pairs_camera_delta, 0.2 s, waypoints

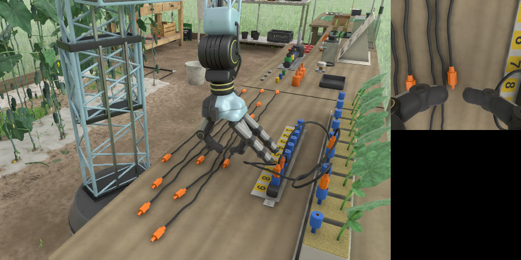R 87 62 869, 10 91 41, 89 10 -44, 19, tips 0 -23 158, 30 125 157, 0 20 160, -30 125 157. Base. Camera 495, 1 -89 -45

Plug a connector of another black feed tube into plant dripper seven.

position x=+3 y=+14 z=+13 grip=-7 thumb thumb_x=+0 thumb_y=+2 thumb_z=+0 index index_x=+0 index_y=+0 index_z=-1 middle middle_x=+0 middle_y=-2 middle_z=+0 ring ring_x=+0 ring_y=-1 ring_z=+0 | base forward=+0 left=+0 turn_left=+0.0
